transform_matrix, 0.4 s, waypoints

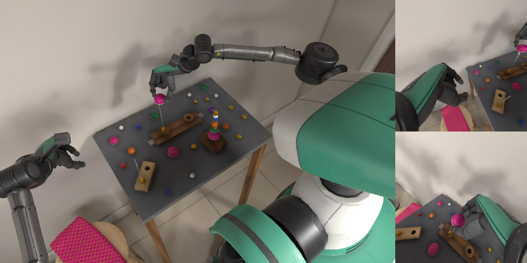R 616 88 194, -14 39 -91, 95 32 -1, 21, tips 15 21 124, 15 70 125, 6 43 68, -10 41 60, -21 40 55. L 527 390 221, 1 -42 -91, -100 0 -1, 13, tips 15 -27 124, 15 -66 125, 6 -44 74, -10 -40 66, -22 -39 59. Base. Camera 39 348 841, 48 -34 -81, -59 -81 -1
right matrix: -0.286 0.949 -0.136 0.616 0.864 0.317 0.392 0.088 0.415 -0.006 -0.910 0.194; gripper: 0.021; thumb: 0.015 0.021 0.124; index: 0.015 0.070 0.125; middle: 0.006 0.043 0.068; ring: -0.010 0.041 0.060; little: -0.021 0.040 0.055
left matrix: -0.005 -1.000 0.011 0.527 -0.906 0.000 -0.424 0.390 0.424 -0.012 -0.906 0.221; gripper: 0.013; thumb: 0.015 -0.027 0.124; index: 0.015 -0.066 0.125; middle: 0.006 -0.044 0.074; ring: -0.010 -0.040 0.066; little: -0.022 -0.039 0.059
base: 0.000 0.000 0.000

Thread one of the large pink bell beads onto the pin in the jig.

right matrix: -0.305 0.942 -0.142 0.607 0.858 0.336 0.388 0.100 0.413 -0.004 -0.911 0.196; gripper: 0.006; thumb: 0.015 0.026 0.124; index: 0.016 0.065 0.125; ring: -0.010 0.041 0.061
left matrix: -0.004 -1.000 0.010 0.527 -0.906 -0.001 -0.423 0.390 0.423 -0.011 -0.906 0.221; index: 0.015 -0.066 0.126; little: -0.021 -0.040 0.059
